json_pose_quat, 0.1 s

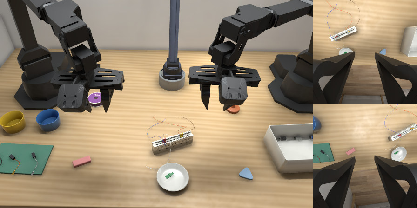R 354 -199 995, -4 5 -100, 6 100 5, 37. L 339 90 994, 2 -1 -100, 4 100 -1, 39. Camera 805 -55 1431, -73 0 -68, -1 100 1
{"right": {"position": [0.354, -0.199, 0.995], "rotation": [0.022, -0.030, -0.999, -0.026], "gripper": 0.037}, "left": {"position": [0.339, 0.090, 0.994], "rotation": [0.009, 0.021, 1.000, -0.004], "gripper": 0.039}}

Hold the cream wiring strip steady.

{"right": {"position": [0.353, -0.180, 0.983], "rotation": [0.056, -0.114, -0.991, -0.045], "gripper": 0.033}, "left": {"position": [0.334, 0.071, 0.980], "rotation": [0.035, 0.105, 0.994, -0.022], "gripper": 0.020}}
